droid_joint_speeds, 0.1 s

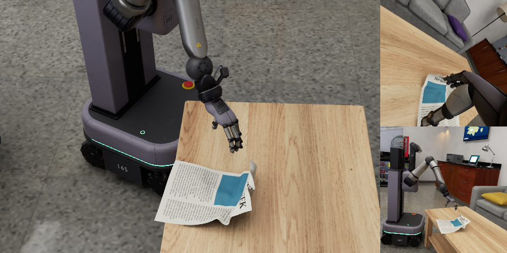R joints 145 -1 -25 116 -69 12 77, 492 -310 554, -2 -2 -100, 94 -35 -1, 81, tips 13 -11 103, 18 89 104, 3 89 105, -11 90 102. Torso joints 365. Camera 1108 -1379 1699, -42 61 -67, 85 53 -5

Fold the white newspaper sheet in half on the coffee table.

[0.01, 0.33, 0.25, -0.26, 0.12, -0.81, 0.26, 0.00, 0.000, 0.000, 0.000, 0.000, 0.000, 0.000, 0.000, 0.000, 0.000, 0.000, 0.000, 0.000, 0.000]
